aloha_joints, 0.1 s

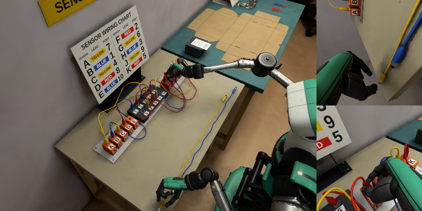R joints 118 23 -103 69 -127 61 -49, 794 -95 938, 56 42 -72, 57 -82 -4, 1, tips 17 35 124, 16 57 125, 7 45 63, -10 43 56, -22 42 51. L joints 139 100 -120 137 32 -86 20, 455 462 895, 2 73 -68, -100 2 -1, 10, tips 15 -29 124, 15 -65 125, 6 -43 74, -10 -40 66, -22 -39 60. Torso joints 130. Base. Camera 346 692 1805, 33 -53 -78, -84 -55 2
[2.427, 1.747, -2.092, 2.397, 0.554, -1.502, 0.356, 0.11, 0.015, -0.029, 0.124, 0.015, -0.065, 0.125, 0.006, -0.043, 0.074, -0.010, -0.040, 0.066, -0.022, -0.039, 0.060, 2.061, 0.396, -1.793, 1.207, -2.213, 1.069, -0.847, 0.01, 0.017, 0.035, 0.124, 0.016, 0.057, 0.125, 0.007, 0.045, 0.063, -0.010, 0.043, 0.056, -0.022, 0.042, 0.051, 0.130, 0.000, 0.000, 0.000]

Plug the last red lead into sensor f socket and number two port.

[2.428, 1.737, -2.092, 2.389, 0.559, -1.502, 0.358, 0.11, 0.015, -0.029, 0.124, 0.015, -0.065, 0.125, 0.007, -0.043, 0.073, -0.010, -0.040, 0.066, -0.021, -0.039, 0.060, 2.046, 0.382, -1.798, 1.184, -2.204, 1.063, -0.857, 0.00, 0.019, 0.065, 0.111, 0.022, 0.030, 0.111, 0.007, 0.045, 0.063, -0.010, 0.043, 0.056, -0.021, 0.042, 0.051, 0.129, 0.000, 0.000, 0.000]
